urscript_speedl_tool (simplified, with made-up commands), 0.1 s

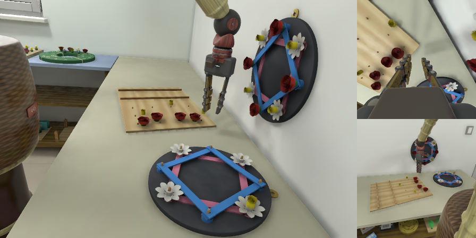R 153 287 741, 0 100 -1, 87 -1 -49, 31. Base. Camera 1161, 4 42 90, 100 -10 0

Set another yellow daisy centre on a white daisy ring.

speedl(in_tool([0.198, -0.133, 0.013, 0.00, 0.00, 0.00]), a=5)
rq_move(195)
set_base([0.000, 0.000, 0.00])
